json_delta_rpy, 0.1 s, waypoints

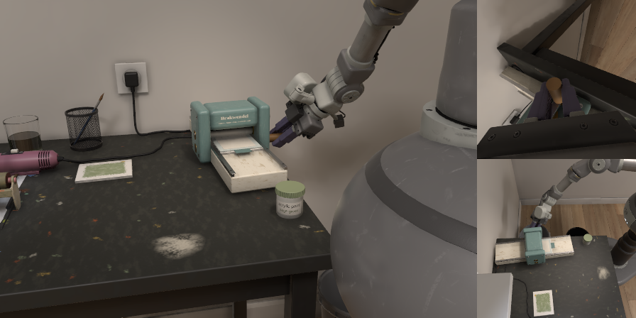R 722 25 32, 49 55 -68, -78 -7 -62, 21. Camera -283 313 379, 92 -17 -36, -19 -98 -1

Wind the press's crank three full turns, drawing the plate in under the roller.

{"arm": {"position": {"x": -65.3, "y": -5.5, "z": 46.4}, "rotation": {"roll": -0.1, "pitch": 0.7, "yaw": 0.6}, "grip": 0.20}}
